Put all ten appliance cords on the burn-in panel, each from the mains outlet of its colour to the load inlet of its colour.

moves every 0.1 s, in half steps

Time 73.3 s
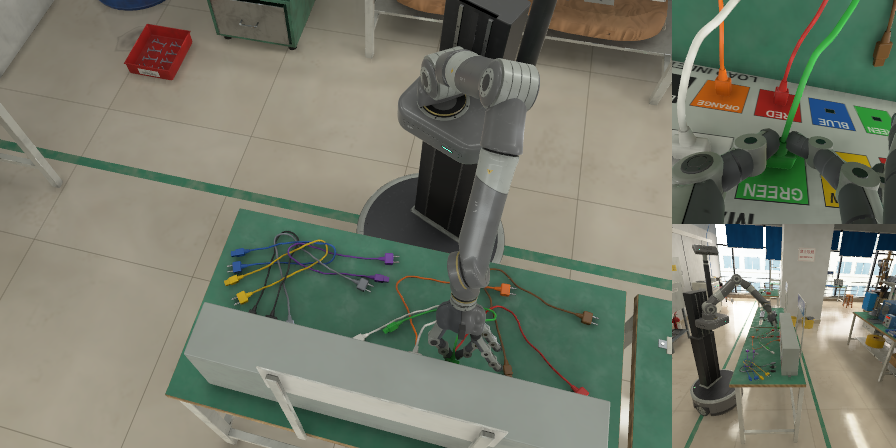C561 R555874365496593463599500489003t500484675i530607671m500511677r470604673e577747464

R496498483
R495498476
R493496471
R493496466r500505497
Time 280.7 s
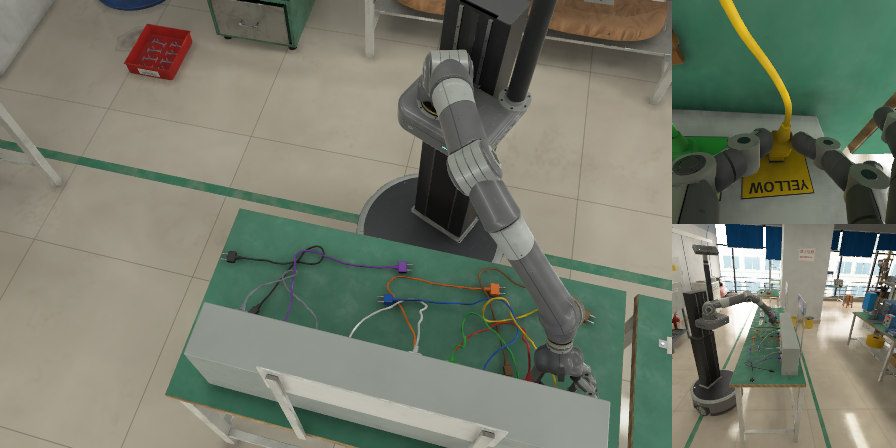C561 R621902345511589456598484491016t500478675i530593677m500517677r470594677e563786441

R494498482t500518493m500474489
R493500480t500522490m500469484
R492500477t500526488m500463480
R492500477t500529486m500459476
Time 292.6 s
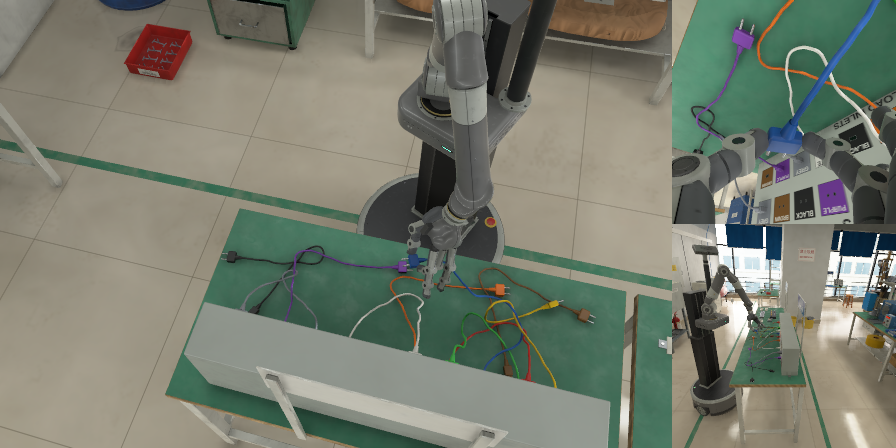C561 R538866426458589480542500409031t500473675i530591678m500527678r470604673e552724493

R566450452501472498500t500532486i500502499m500449472r500502498
R574472444500472500500t500535483m500445467
R579490442500472500500i500502499
R581498441500472500500t500531486i500499500m500451473r500505497
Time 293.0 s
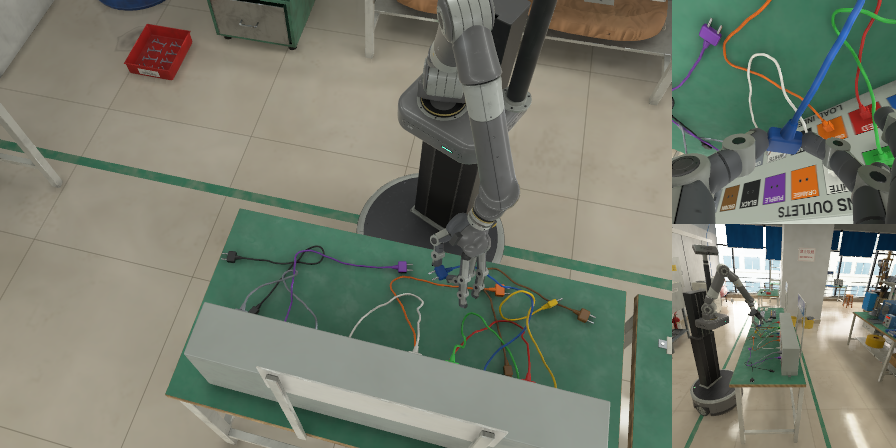C561 R555861414463589472561500420030t500474675i530593676m500527678r470601674e555724493

R580500440500472500500t500525490i500494502m500457480r500503498
R579500442500472500500t500520493i500493503m500465485r500502499
R581500441500470500500t500515495i500497502m500471489r500503498
R581500441498470499500t500516495i500502500r500505497e506522461
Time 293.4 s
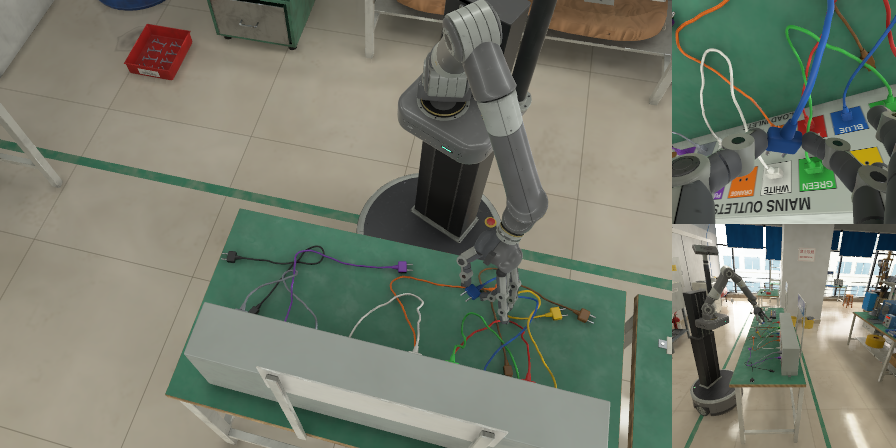C561 R573861401470589466576501436031t500473675i530588679m500527678r470602674e558728485

R579500442498472499500t500518494i500505498m500469488r500505497
R580500440499472497500t500523491m500464484
R581498441499470497500t500526489i500504498m500459480r500503498
R580498440498470499500t500530487m500454476
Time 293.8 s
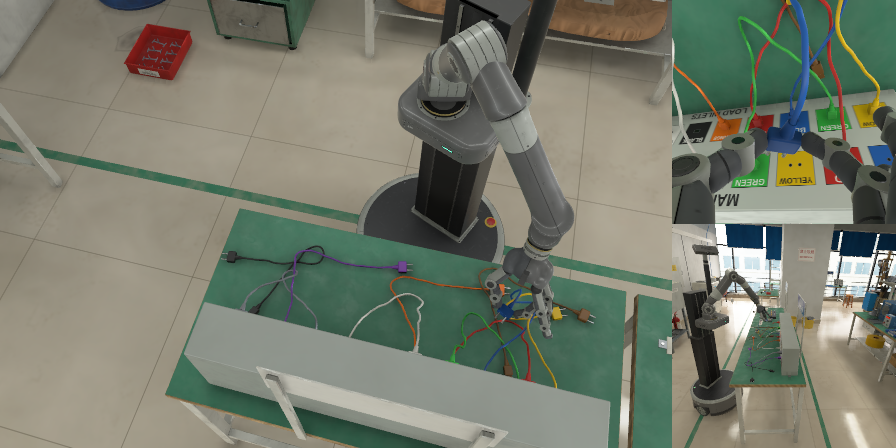C561 R591861388479589460589500454031t500473675i530593677m500526678r470606671e560734476

R579500442498472499500t500533484m500450472
R579500442500472500500t500536482m500446468
R580500440500470500500
R578508440498470499500
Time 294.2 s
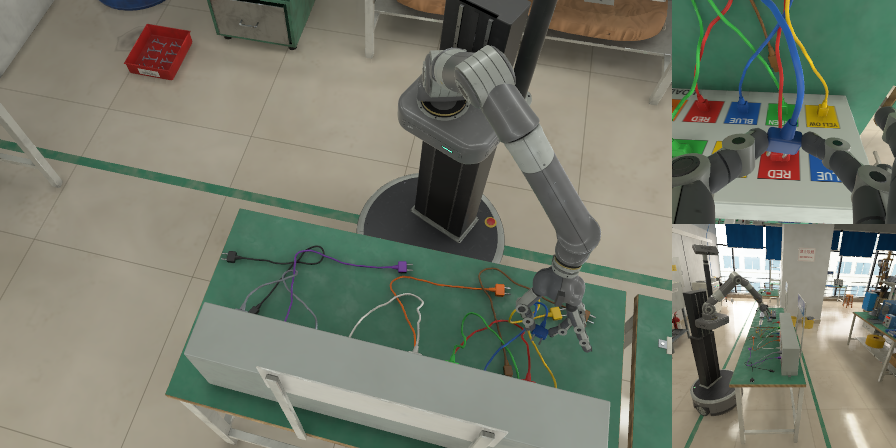C561 R610861374487589456597501475030t500473675i530594676m500526678r470605672e564742467

R574520442499472497500
R565534445499474497500
R553546451498476499500
R536546465498480499500
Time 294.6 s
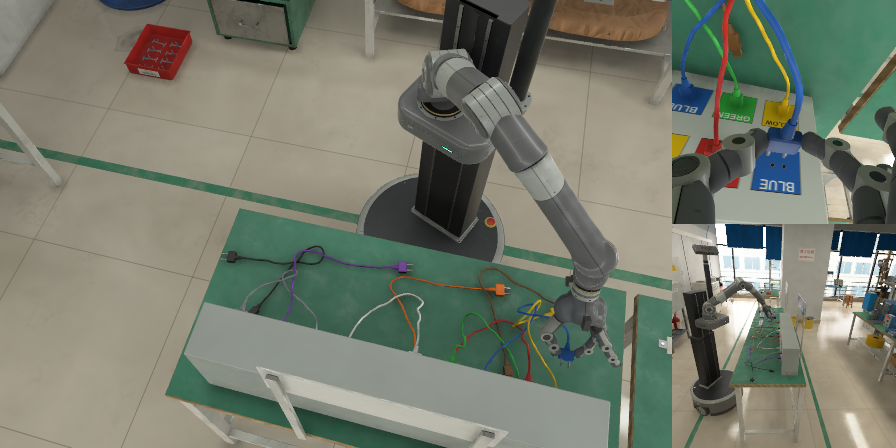C561 R623870363496589455600501493030t500473675i530594676m500526678r470605672e569754457

R523538477498486499500
R509520489
Rt500533484m500448471
Rt500530487i500499500m500453475
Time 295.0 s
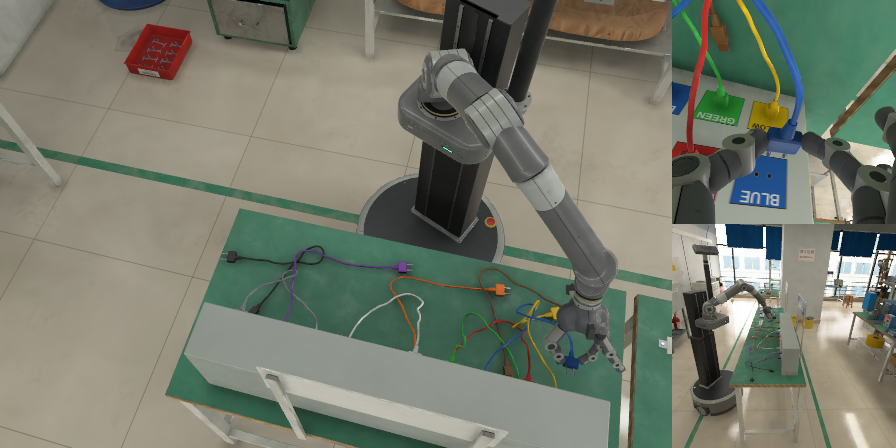C561 R626873361498589454600501498030t500473675i530594676m500526678r470605672e570759454

Rt500525490i500495502m500459481r500499500
R498500499t500520493i500494503m500467487r500499501
Rt500516495i500497501m500472490r500501499
R495498491501500498500i500501500r500505497
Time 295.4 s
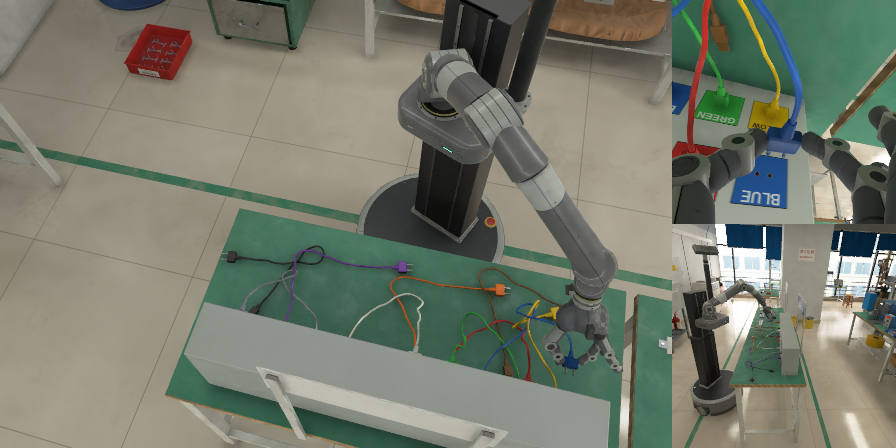C561 R625873360498589454600501498031t500472675i530589678m500527678r470601675e570759454

R489498476502500494500t500517494i500504499
R484498461503500493500e473526482
R482500455503500493500e473534478
R484498456500500494500t500519493i500501499m500470488r500502498
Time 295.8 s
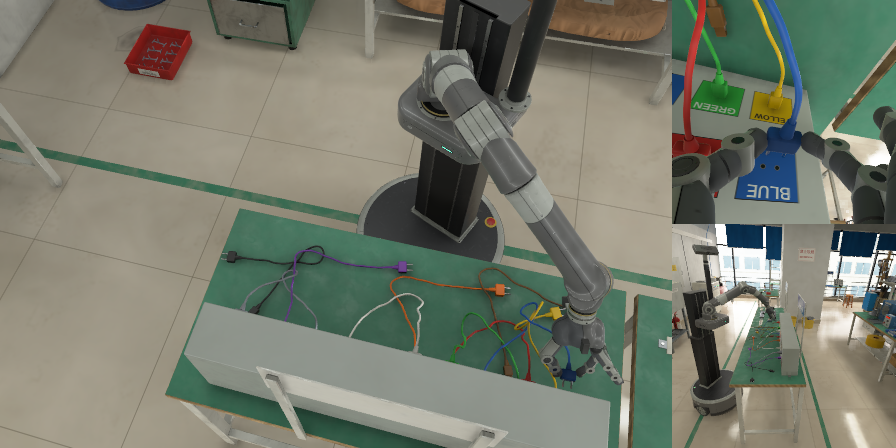C561 R622873352502590456600496497031t500472675i530593677m500526678r470606672e565764450

R488498462i500501499
R492500468
R493500475
R494500482
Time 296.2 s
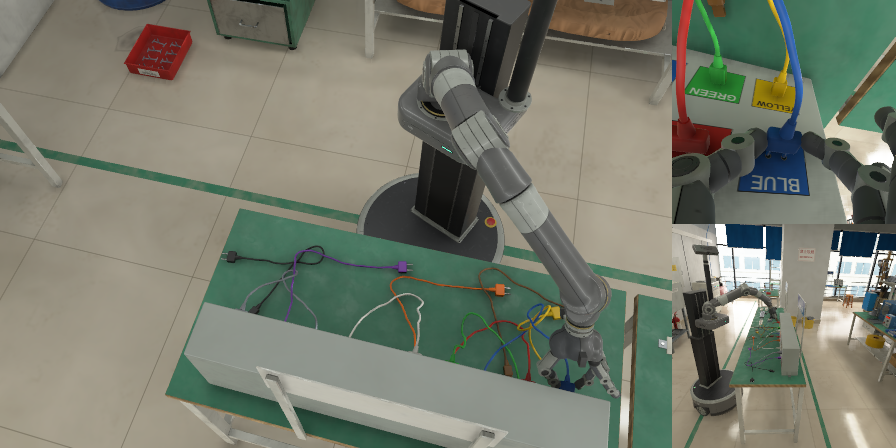C561 R620873345503590456600495498031t500472675i530594676m500527678r470601674e564769448

R494498482
R494498482t500521492m500467486
R493500482t500525490i500501500m500462483
R492500477t500528488m500457479
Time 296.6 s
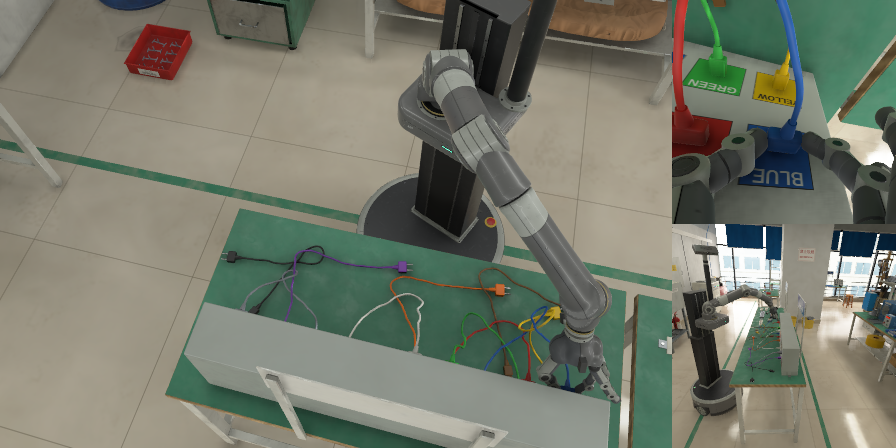C561 R620873342503590456600495498031t500473675i530595676m500527678r470601674e565772446

R492502477t500531486m500452475
R491500475t500534484m500448470
R489500469t500535483m500445467
R490500467
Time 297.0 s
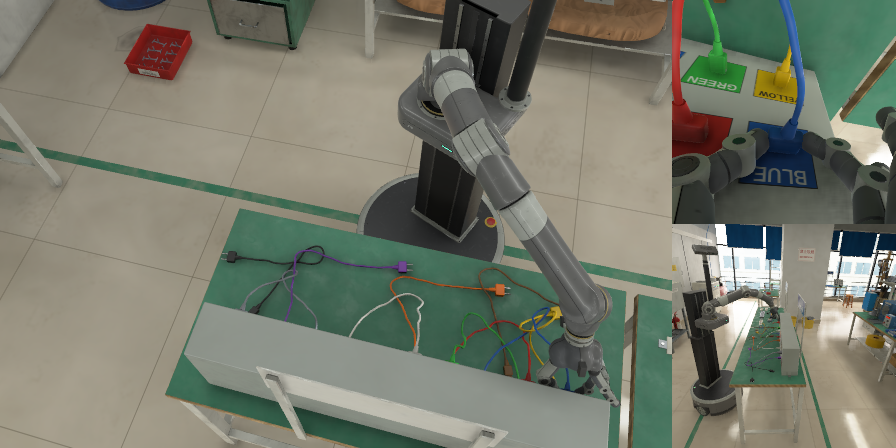C561 R619873341503590457600495497030t500474674i530595676m500527678r470601674e565774445

hold
hold
R497500488
R500500500t500526489m500456479r500505497
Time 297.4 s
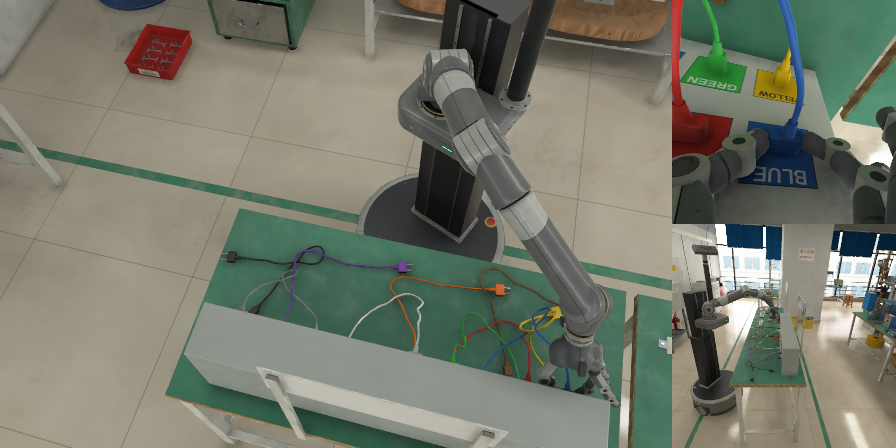C561 R619873341503590457600495497030t500474674i530595676m500527678r470601674e565774445

R499500502t500509497m500484495r500502499
Rt500499500m500500501r500501500
Rt500498500m500501500r500499500
Rt500498500m500501500
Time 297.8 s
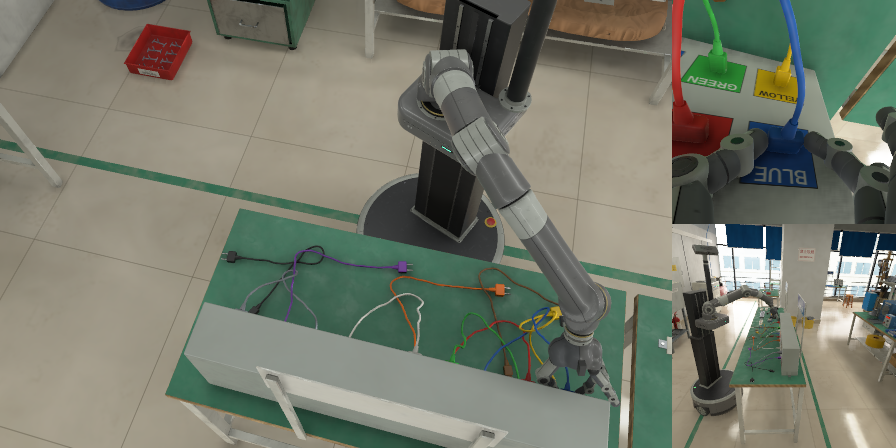C561 R619873341503590456600495497034t500472674i530595676m500530679r470601674e565773446

R498500499t500498500r500498502
R498496504t500495500i500505497m500503499r500501500
R504482521t500493501i500517491m500503499r500513492
R510466543502496501500t500494501i500522487m500503499r500518488
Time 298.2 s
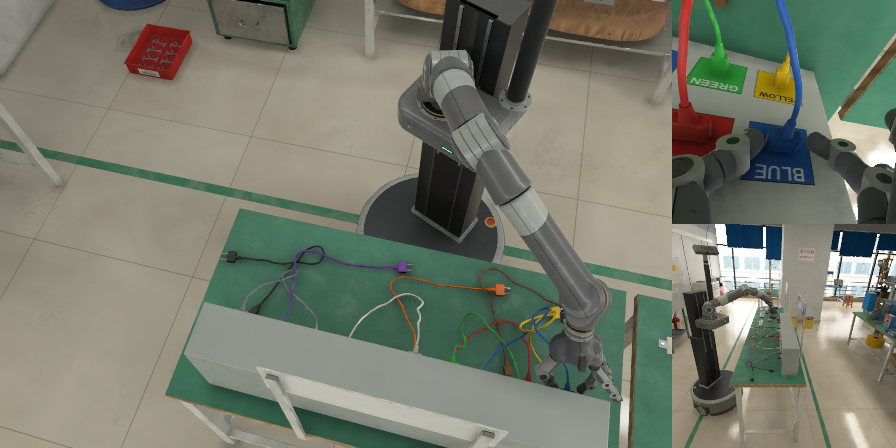C561 R620871344504590456600495498042t500467675i530606671m500532678r470608670e564770447

R514466565504474502500i500517489r500513491
R513480577504450502500t500497501i500511491
R511504583506438500500i500508493m500501501r500505496e422480515
R512520583507434503500i500506495r500506495e422504504
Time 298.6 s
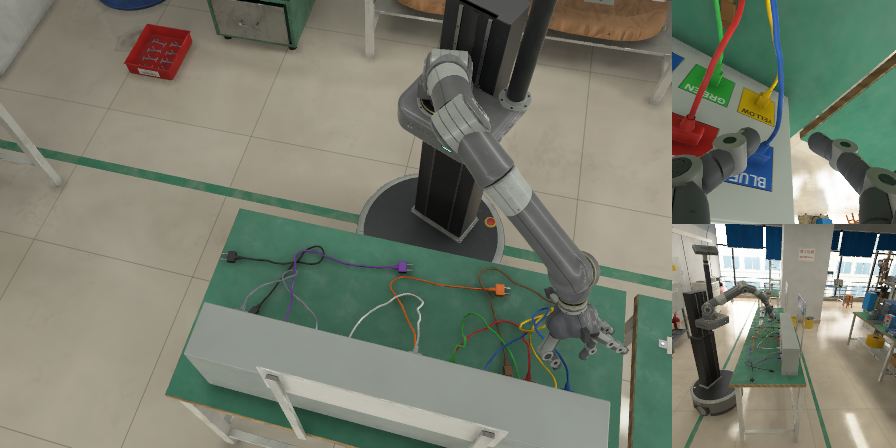C561 R623868361517591463594496534047t500464676i530622659m500534678r470619662e553761452

R513532582506434502500i500504497r500506495e431516499
R514538580506434502500r500505495
R511538581506434502500
R512538579505434504500r500503497
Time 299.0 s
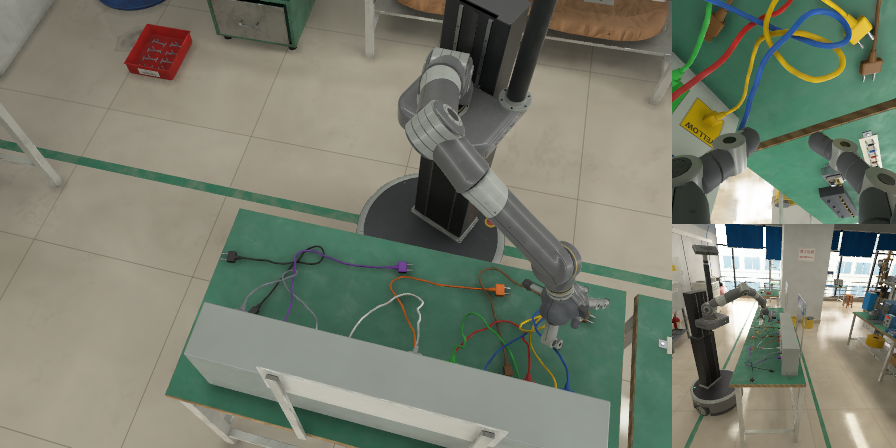C561 R626876379530593477566497575048t500464676i530625657m500535678r470621661e540765452

R514538580505434504500r500503497
R514540580505434504500r500503497
R513544577502436505500r500503497
R513550571502436505500r500503497
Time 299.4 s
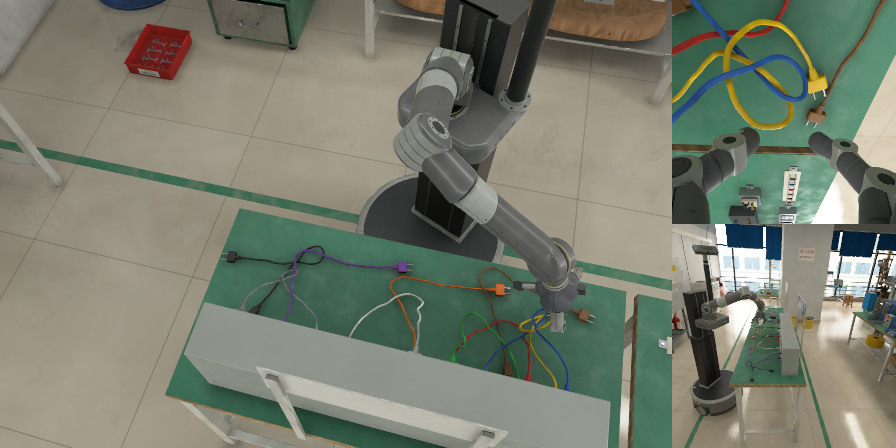C561 R629885397533594495521498598048t500464676i530624657m500535678r470620661e534772449

R513560562502434505500r500503497
R509572545500436506500
R506578526498440506500r500503497
R505576515498444504500r500506494
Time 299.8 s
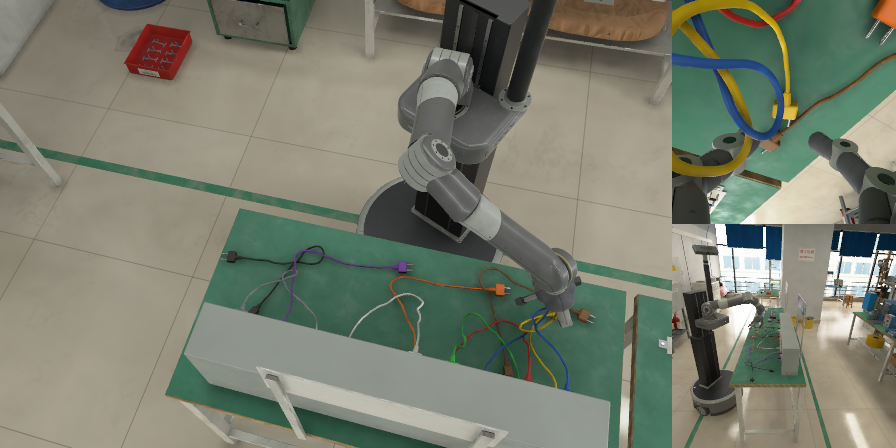C561 R631901406528596509473499596048t500464676i530624657m500535678r470618663e537784444

R500564504498458504500r500507494e519558480
R499548502499476502500
R500526500499490502500r500505496
Rr500503497
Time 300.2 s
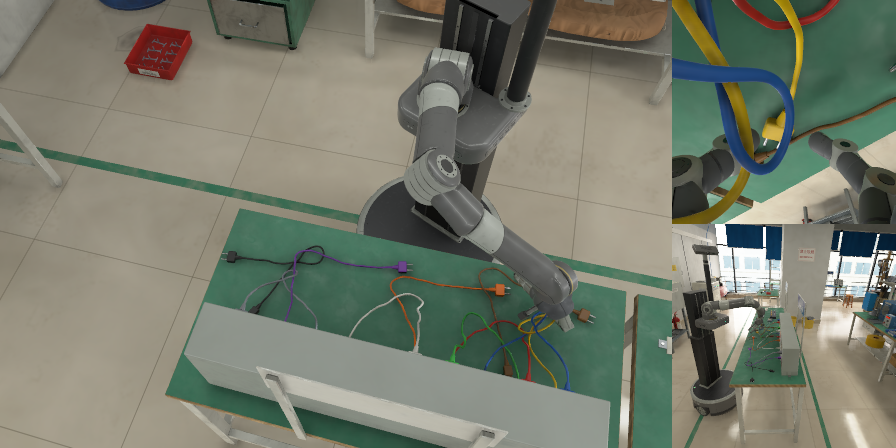C561 R631910406524596513457498591048t500464676i530624657m500535678r470624658e540794441

R500498500500500500500r500501499
hold
hold
R504512500502504494500
